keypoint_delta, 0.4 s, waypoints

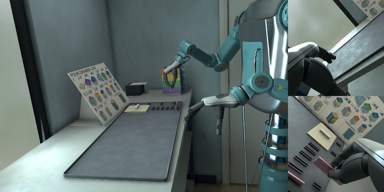R 130 264 1286, 3 100 -1, -97 3 24, 0, tips 15 41 124, 22 54 125, 3 54 125. L 170 301 741, -42 91 1, 91 42 -3, 96, tips 15 12 123, 21 -106 124, 4 -106 125. Base. Camera 1184, -2 23 97, 100 9 0

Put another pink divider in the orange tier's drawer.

R517423629515498494515501496t502516494i499490496m501495497 L500500500 B500500500
